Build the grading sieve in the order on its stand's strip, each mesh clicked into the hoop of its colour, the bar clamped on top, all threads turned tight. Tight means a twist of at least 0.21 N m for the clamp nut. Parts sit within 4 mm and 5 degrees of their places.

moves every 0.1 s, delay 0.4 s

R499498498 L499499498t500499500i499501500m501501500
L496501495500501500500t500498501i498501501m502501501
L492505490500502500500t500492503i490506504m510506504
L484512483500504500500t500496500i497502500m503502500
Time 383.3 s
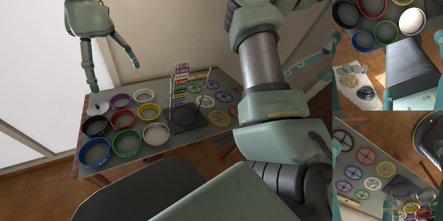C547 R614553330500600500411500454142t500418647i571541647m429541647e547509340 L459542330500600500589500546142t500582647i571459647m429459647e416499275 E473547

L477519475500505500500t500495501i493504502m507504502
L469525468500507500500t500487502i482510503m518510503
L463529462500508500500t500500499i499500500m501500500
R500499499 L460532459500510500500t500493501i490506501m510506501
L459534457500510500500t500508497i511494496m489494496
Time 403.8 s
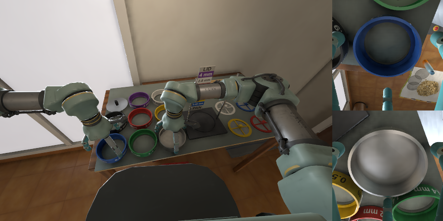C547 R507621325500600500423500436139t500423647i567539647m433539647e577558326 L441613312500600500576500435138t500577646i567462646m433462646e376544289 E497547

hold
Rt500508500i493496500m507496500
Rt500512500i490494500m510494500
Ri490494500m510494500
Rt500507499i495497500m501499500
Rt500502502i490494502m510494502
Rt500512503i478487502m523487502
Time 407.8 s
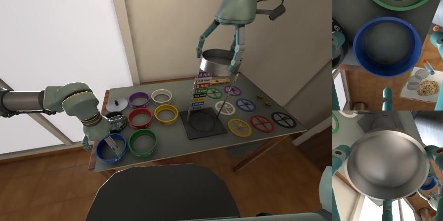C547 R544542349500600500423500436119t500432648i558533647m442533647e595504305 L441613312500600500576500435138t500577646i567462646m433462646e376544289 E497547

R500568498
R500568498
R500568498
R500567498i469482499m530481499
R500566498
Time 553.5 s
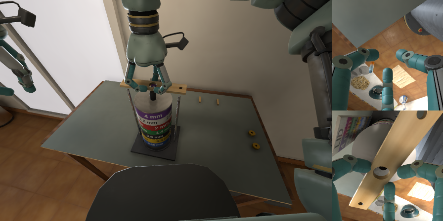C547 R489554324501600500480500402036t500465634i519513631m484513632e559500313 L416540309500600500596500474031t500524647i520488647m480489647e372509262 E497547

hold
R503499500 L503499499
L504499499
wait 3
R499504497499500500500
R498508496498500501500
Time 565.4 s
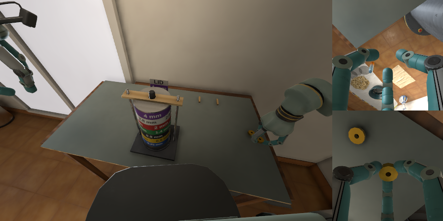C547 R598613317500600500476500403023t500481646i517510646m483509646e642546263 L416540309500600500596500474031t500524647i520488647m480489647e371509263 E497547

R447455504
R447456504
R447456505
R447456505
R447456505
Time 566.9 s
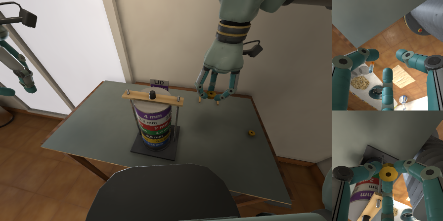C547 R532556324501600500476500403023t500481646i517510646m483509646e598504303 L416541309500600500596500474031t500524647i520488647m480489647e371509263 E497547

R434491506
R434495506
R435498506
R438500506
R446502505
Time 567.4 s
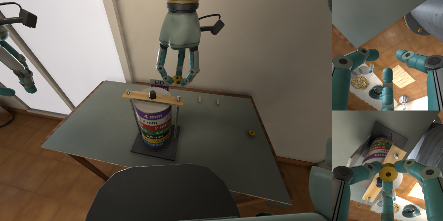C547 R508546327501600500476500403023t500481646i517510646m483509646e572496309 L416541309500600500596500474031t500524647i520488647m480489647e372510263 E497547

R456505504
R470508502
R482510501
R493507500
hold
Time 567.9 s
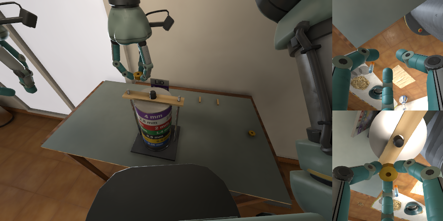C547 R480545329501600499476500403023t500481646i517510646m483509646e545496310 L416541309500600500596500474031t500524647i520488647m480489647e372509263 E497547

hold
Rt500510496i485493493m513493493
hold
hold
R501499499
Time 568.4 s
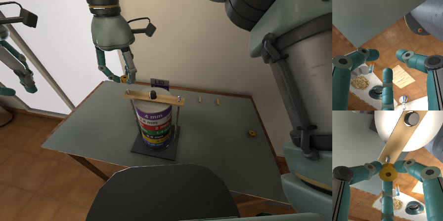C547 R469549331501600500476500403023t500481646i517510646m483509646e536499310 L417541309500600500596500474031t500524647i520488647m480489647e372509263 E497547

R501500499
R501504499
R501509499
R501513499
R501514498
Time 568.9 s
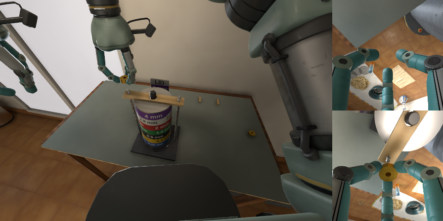C547 R469549331500600500476500403023t500481646i517510646m483509646e536499310 L417541309500600500596500474031t500524647i520488647m480489647e372509263 E497547

R501512498
R501511499
R502509499
R502509499
R502508499
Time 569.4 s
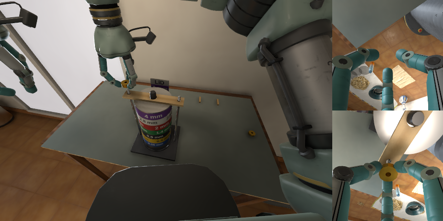C547 R469553331500600500476500403023t500481646i517510646m483509646e537501312 L417541309500600500596500474031t500524647i520488647m480489647e372509263 E497547

R501508498
hold
hold
Rt500511495i485491492m515494493
Rt500510495i486492492m514494493
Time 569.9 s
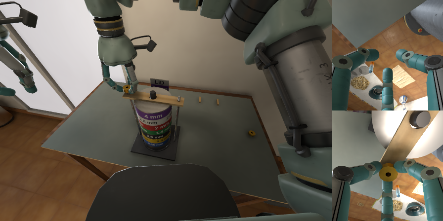C547 R469558331500600500476500403023t500481646i517510646m483509646e537503314 L417541309500600500596500474031t500524647i520488647m480489647e372509263 E497547

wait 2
Rt500505498i493496497m507497497 L503499499500497500500t500507500i506497500m494496500
R501499499t500500501i500500501m500500501 L504499500500494500500
Rt500499500i501501500m499501500 L506500501500489500500m495497500
Rt500498500i502501500m498501500 L508501502500485500500
Rt500497499i503502499m497502499 L510502502500481500500
R502499499t500492500i506504500m493504500 L511503503500478500500
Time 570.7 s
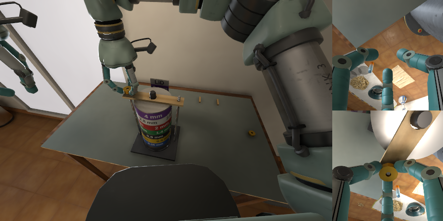C547 R469559331500600500476500403024t500481646i518510646m483510646e537504314 L417541309500600500597500474034t500525647i522488647m479488647e372509263 E497547

R503492499t500492500 L512503503500476500500
R505484499 L512503503500475500500
R511479499500497500500i502501500 L512503502500476500500
R518479498500494500500 L512503502500476500500
R530484499500490500500 L512503503500476500500
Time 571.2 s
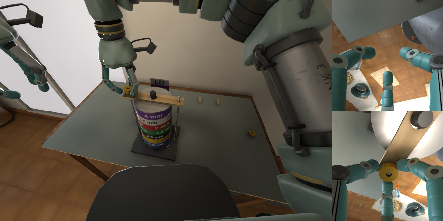C547 R469559331501600500476500403037t500474646i523513646m477513646e537504314 L420542310500600499600500500045t500530647i526485647m474485647e373510266 E497547

R541489499500486500500m499501500 L512503503500475500500
R553494500500482500500 L512503504500475501500
R561497500500479500500 L512503503500476501500
R565499499500477500500 L512503503501476500500
R567500499500477500500 L512503502501476500500e505509514
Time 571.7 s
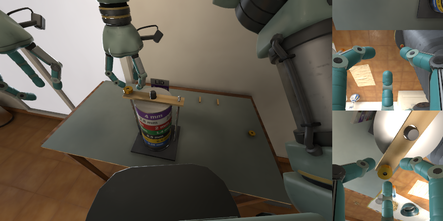C547 R476552331501600500484500401044t500470646i526515646m474514646e542500313 L424544312501600499594500535045t500530647i526485647m474485647e375512271 E497547

R566503499500477500500 L511503503500475500500
R565507499500477500500 L511503503500475500500
R563512500500476500500 L511502504500476500500
R562517500500476500500 L512503503500476500500
R561522500500476499500 L512503503500476500500
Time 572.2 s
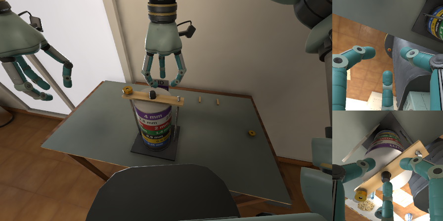C547 R501551331500600500515500401044t500470646i526515646m474515646e566499312 L429545314500600500575500566045t500530647i526485647m474485647e376513275 E497547

R559526499500476499500 L512503503500476500500
R557531499500476499500 L512502503500476500500
R556534499500476500500 L511502503500475500500
R556536499500477500500 L511502503500475500500
R555536499500477500500 L511502503500475500500
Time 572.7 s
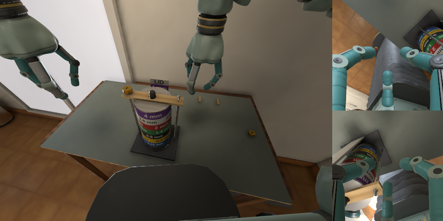C547 R525556332500600500545501411044t500470646i526515646m474515646e591503307 L433547315500600500550500586045t500530647i526485647m474485647e378516281 E497547

R555536499500476500500 L512501503500476500500
R555537499500476500500 L512500503500476500500e509499510
R555537499500476499500 L511500503500476500500
R555537500500476499500 L511499503501476500500
R555536500500476499500 L511499503500476500500
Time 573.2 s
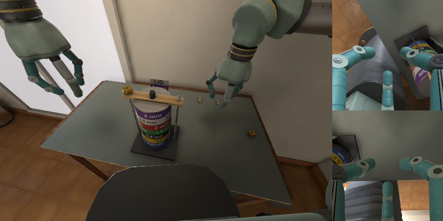C547 R548571332500600500573501431044t500470646i526515646m474515646e611514300 L437548317500600500516500599045t500530647i526485647m474485647e381517286 E497547

R555536500500476500500 L511499503500476500500
R555536499500476500500 L511499503500475500500e510498509
R554537499500477500500 L511499503500475500500e510497508
R554536499501477499500 L511499503500476500500
R552535499501477499500 L510499503500476500500
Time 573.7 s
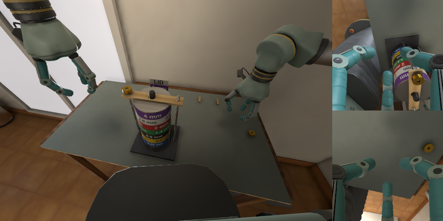C547 R574589333500600500593500464044t500470646i526515646m474515646e626526288 L442549319500600500477500597045t500530647i526485647m474485647e384518290 E497547

R546533499501480499500 L510499503500476500500
R537530499500483500500 L510499503500475500500
R525525500500488500500 L510499503500476500500e510497507
R514520500 L510499503500476500500
R506512499 L510499503501476500500
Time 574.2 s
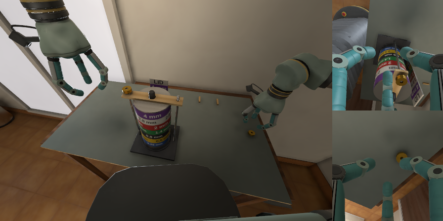C547 R597605333500600500600500497044t500470646i526515646m474515646e636537276 L447549321500600500445500583045t500530647i526485647m474485647e388517293 E497547

L510499503501475500500
L510499503500475500500
R499498499 L510499503500476500500e511499508
L511499503500476500500e510498507
L511499503501476500500e511498507
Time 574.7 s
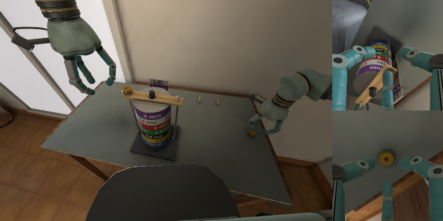C547 R605614334499600500599501510044t500470646i526515646m474515646e638542272 L451549323500600500421500561045t500530647i526485647m474485647e392517297 E497547

L510499503500476500500
L510500503500476499500
L510499503500476499500
L510499503500475500500e510499506
L510499503500475500500e511497505
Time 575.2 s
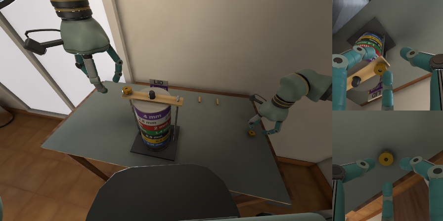C547 R606615333500600500599500510044t500470646i526515646m474515646e639542272 L456549325499600500403499526045t500530647i526485647m474485647e396517300 E497547

L510499503500476500500
L510499503501476500500
L510499503501476500500
L510499504500476500500e511499506
L510499503500476500500e510498505
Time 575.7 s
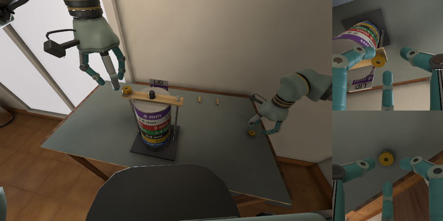C547 R606615333500600500599500510044t500470646i526515646m474515646e639542272 L461549327500600500401500490045t500530647i526485647m474485647e401517303 E497547

L510499503500476500500e511498505
L509500502500478500500
L508502502500481500500
L506504502500485499500
L504508501501490499500
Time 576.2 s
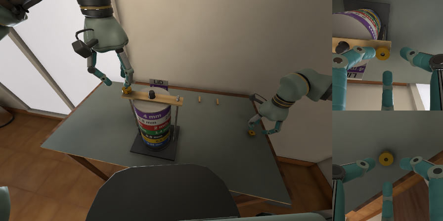C547 R606615333500600500599500510044t500470646i526515646m474515646e638542272 L466549329499600500410499456045t500530647i526485647m474485647e405516305 E497547

L502510500501494500500
L500508499
L499503498500499500500
L499500498
hold
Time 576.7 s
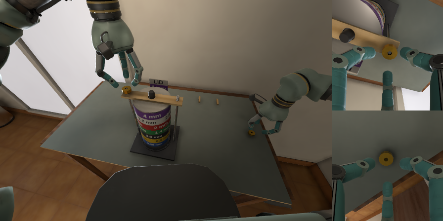C547 R605615333500600500599500510044t500470646i526515646m474515646e638542272 L469550330500600500423500437045t500530647i526485647m474485647e408518308 E497547

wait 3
L498499499
L497500499
hold
hold
L498499499
hold
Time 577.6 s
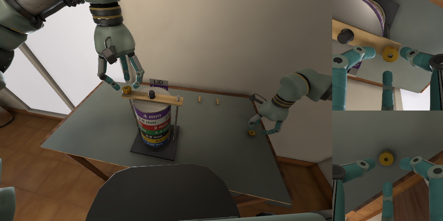C547 R606615333500600500599500510044t500470646i526515646m474515646e638542272 L469552330500600500424500435045t500530647i526485647m474485647e408520308 E497547

hold
R498505499
R498513498
R497521498 L499499498
R497525498
R498524498
R499519498
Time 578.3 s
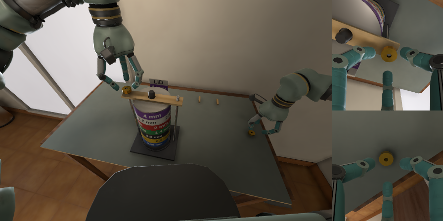C547 R605615333500600500599500510044t500470646i526515646m474515646e638542272 L469552330500600500424500435045t500530647i526485647m474485647e408520308 E497547

R499511498
hold
hold
hold
R499498499500499500500t500503500i497498500m503499500
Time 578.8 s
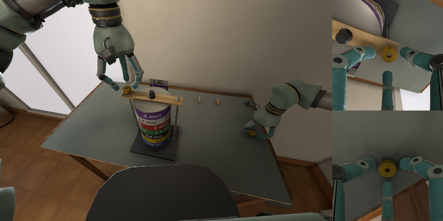C547 R605625333500600500599500510044t500470646i526515646m474515646e638545274 L469552330500600500424500435045t500530647i526485647m474485647e408520308 E497547

Rt500511500i490494500m509495500
Rm509495500
Rt500511500i490494500m510494500
Rt500507500m510494500
Rt500504498i494496497m505497497
Rt500509494i487492491m512493492
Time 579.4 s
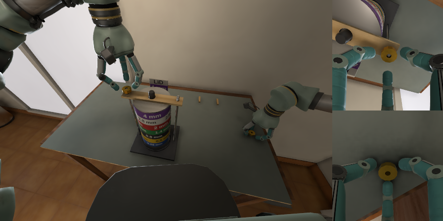C547 R605626333499600500599501511037t500474646i523513646m476514646e638546274 L469552330500600500424500435045t500530647i526485647m474485647e408520308 E497547

Rt500515491i479488486m518489487
Rt500516491m519489488
R499496499
R499490499i482488489
R499481499
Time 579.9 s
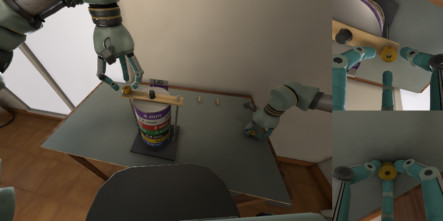C547 R605626333499600500599501511024t500480647i517510647m483510646e638546274 L469552330500600500424500435045t500530647i526485647m474485647e408520308 E497547

R498471499i482487489
R495465499500498500500
R491464498500495500500
R487467498500492499500
R481471497500488499500
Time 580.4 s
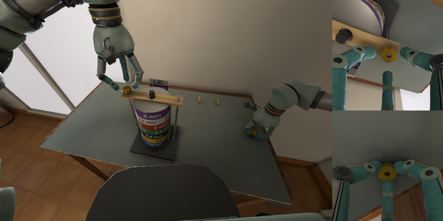C547 R605624333499600500599501511023t500481646i516510646m483510645e638545274 L469552330500600500424500435045t500530647i526485647m474485647e407520308 E497547

R475473496500485500500
R468473495500481500500
R464473495500479500500m517489490
R462472495500477500500
R461471495500477500500
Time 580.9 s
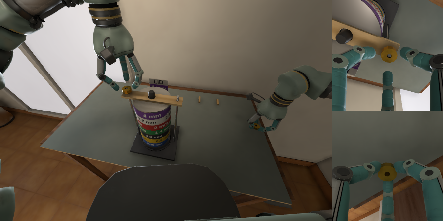C547 R601611333500600500598500519023t500480646i516510646m483510645e638541273 L469552330500600500424500435045t500530647i526485647m474485647e407520308 E497547

R461471495500476500500
R461471495500476500500
R461471494500476500500
R461471494500477500500
R461472494500477500500
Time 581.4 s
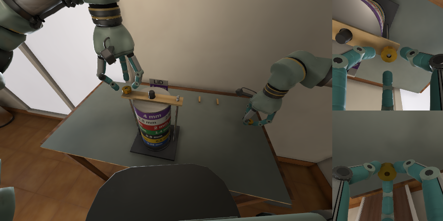C547 R587600331500600500588500547023t500480646i516510646m483510645e634535279 L469552330500600500424500435045t500530647i526485647m474485647e408520308 E497547

R461471495500477500500e477475520
R461471495500476500500i483486489m517488490e475474520
R461471495500476500500
R461471495500476500500
R461472495499477500500
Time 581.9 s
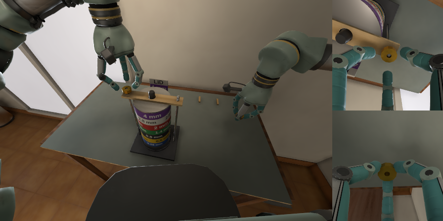C547 R571588329500600500567500575023t500480646i516510646m483510645e627526287 L469552330500600500424500435045t500530647i526485647m474485647e408520308 E497547

R461472494499477501500
R461471494500477501500
R462471494500476500500
R462471495500476500500
R461472495500476500500
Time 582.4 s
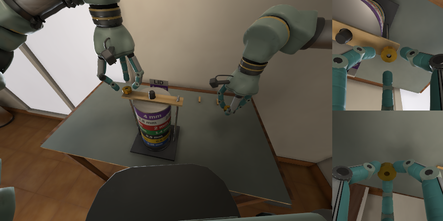C547 R555577327500600500537500593023t500480646i517509646m483509645e617515294 L469553330500600500424500435045t500530647i526485647m474485647e408520308 E497547

R461472495500477500500
R461472495500477500500
R462472494500477500500
R462471494500476501500
R462471494500476501500
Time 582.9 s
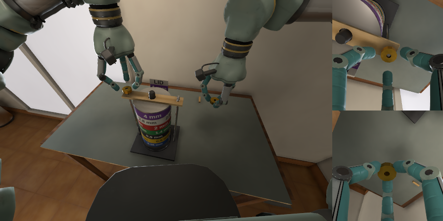C547 R539565326500600500503500600023t500480646i517509646m483509645e604506300 L469553330500600500424500435045t500530647i526485647m474485647e408520308 E497547

R464473495500477500500
R466476495500479500500
R472482496500483500500
R478489496500487500500
R486497497500491500500
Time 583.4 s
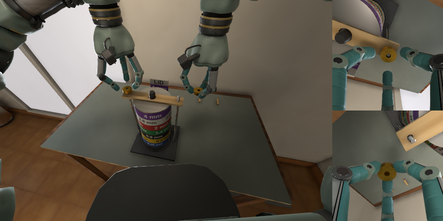C547 R523554324500600500468500595023t500480646i517509646m483509645e590498303 L469553330500600500424500435045t500530647i526485647m474485647e408520308 E497547

R492503497
R496504498500497501500
Rt500517492m516488490
R500500499
hold
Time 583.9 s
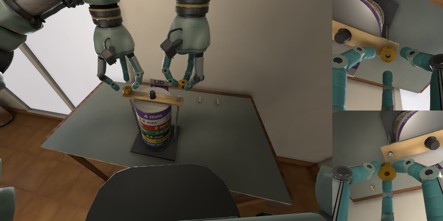C547 R511547322500600500447501585023t500480646i517509646m483509645e579493304 L469553330500600500424500435045t500530647i526485647m474485647e408520308 E497547

hold
hold
hold
R501500499
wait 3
R500504498 L499505498
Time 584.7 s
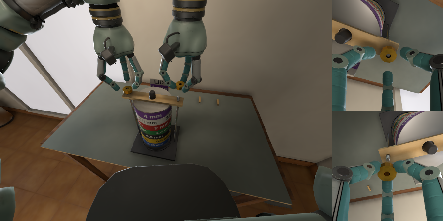C547 R510548322500600499444500583023t500480646i516509646m483509645e578494305 L469553330500600500424500435045t500530647i526485647m474485647e408520308 E497547

R499509498e498503503 L497510498
R498513498 L497514498
R498513498 L498513499
R499512498 L500509498
R500510498i484486489
R501509499 L501500498
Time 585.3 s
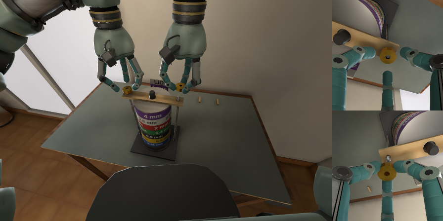C547 R510550322500600499444500583023t500480646i516509646m483509645e578495306 L468554330500600500424500435045t500530647i526485647m474485647e407521308 E497547

R501509499
R500508499
R500507499
R500504499
R500502498
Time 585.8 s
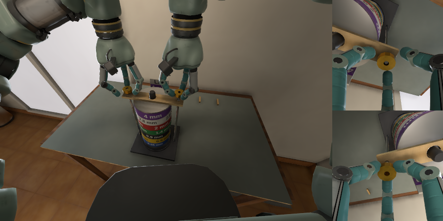C547 R510555322500600499444500583023t500480646i517508646m483509645e579497307 L468558330500600500424500435045t500530647i526485647m474485647e407524309 E497547

hold
hold
hold
hold
Rm515488490
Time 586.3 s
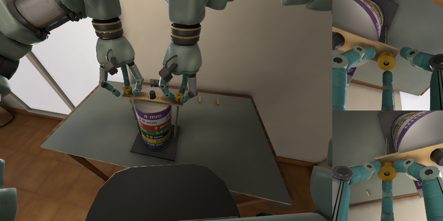C547 R510559322500600499444500583023t500480646i517508646m483509645e579499309 L468558330500600500424500435045t500530647i526485647m474485647e407524309 E497547

L501498498
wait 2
Rt500516493i485487491m514488492 L501499499t500491500i492504500m508505500
Rt500515493i486488491m513489493 Lt500487500i489506500m511506500
Ri486488492m512490493 Lt500487500i489506500m511506500
R501500498501504500500t500514493i487489492m512490493 L500499499500504500500t500489500i489506500m510506500
R501500499501523500500m511490493 L500499498500522500500t500497498i496503497m505503497
R501500499500545500500t500514494m511490494 L500500499500544500500t500493495i490506493m512507493
R500500499500562500500 L500500499500560500500t500488492i484510489m518510488
R500500499500569500500t500513494i488489493 L500499499500567500500i485509491m517509490
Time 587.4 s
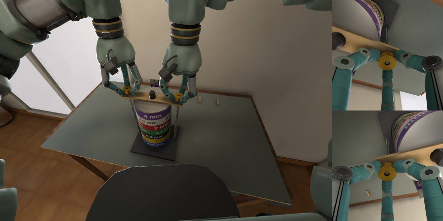C547 R510559322500600499444500583023t500480646i517508646m483509646e579499308 L468558330500600500424500435026t500520647i518489647m482489648e407524309 E497547

R500500498500571500500m511491494 L501498498500569500500
R500500498500572500500 L501498498500569500500i486508492
R500500498500572500500e499498499 L501498498500569500500
R500500499500572500500 L500498498500569500500
R500500499501572500500 L500498498500570500500
